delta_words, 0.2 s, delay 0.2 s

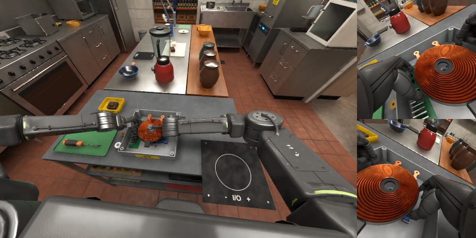R -76 539 344, -29 96 -3, 12 7 99, 32, tips 7 9 104, 11 71 105, 6 36 61, -8 34 55, -18 33 49. L -213 541 357, 29 95 -9, -6 -8 -100, 32, tips 8 -8 104, 11 -70 105, 5 -36 61, -9 -33 55, -18 -33 49. Base. Head 6 52. Camera 623, 0 78 62, 100 0 0

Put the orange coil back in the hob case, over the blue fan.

R left 3 down 1 near 1 tipaway 0 close 2t505501500i502498500m500500500r500500501l500500500 L right 3 down 1 near 1 tipaway 0 close 2t505499500i502502500m500500501r500500500l500500500 B500500500
